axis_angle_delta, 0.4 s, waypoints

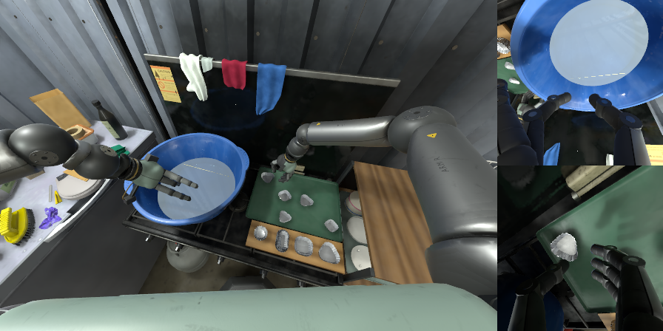R 637 -174 798, 15 18 -97, -63 -74 -23, 34, tips 0 -26 145, 23 25 147, 0 25 147, -23 25 147. L 475 253 1005, 41 -28 -87, 57 82 1, 27, tips 0 23 145, 23 -102 129, 0 -21 146, -23 -103 129. Base. Head -2 50. Camera 132 -2 1478, 64 -2 -77, -3 -100 0

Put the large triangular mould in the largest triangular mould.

right position: 0.6 0.2 0.1; rotation: -0.01 -0.07 1.00 3.9; gripper: 3.4; thumb: 0.0 0.0 0.0; index: 0.0 0.1 0.0; middle: 0.0 0.0 0.0; ring: 0.0 0.0 0.0
left position: -0.1 0.0 0.0; rotation: -0.38 -0.05 0.93 0.6; gripper: 2.8; thumb: 0.0 0.1 0.0; index: 0.0 0.0 0.0; middle: 0.0 0.0 0.0; ring: 0.0 0.0 0.0
base: 0.0 0.0 0.0
